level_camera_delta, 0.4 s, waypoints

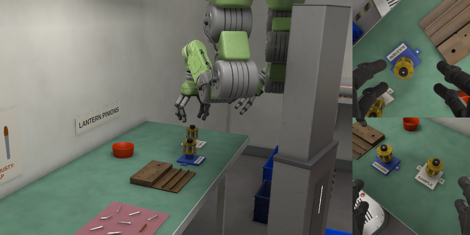R 263 390 1641, -73 68 -10, -22 -8 97, 126, tips 18 -74 147, 18 74 147, -18 74 147, -18 -74 147. L 71 403 1452, 0 100 0, -90 0 -44, 69, tips 19 43 146, 18 -42 146, -18 -42 146, -18 42 146. Base. Camera 1407, 1 27 96, 100 -2 0

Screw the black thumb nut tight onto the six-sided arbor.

done
